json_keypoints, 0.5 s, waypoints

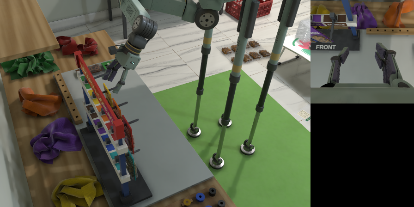R 764 222 956, 57 2 -82, 4 -100 0, 72. Base. Camera 1017 1165 1742, -31 -67 -68, -91 41 0
{"arm": {"points": [695.8, 219.9, 1054.7, 762.3, 268.2, 955.9, 765.9, 176.1, 956.2]}, "base": [0.0, 0.0, 0.000]}

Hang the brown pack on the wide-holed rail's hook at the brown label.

{"arm": {"points": [763.8, 28.5, 1016.0, 773.7, 74.6, 896.4, 777.1, -17.6, 896.7]}}
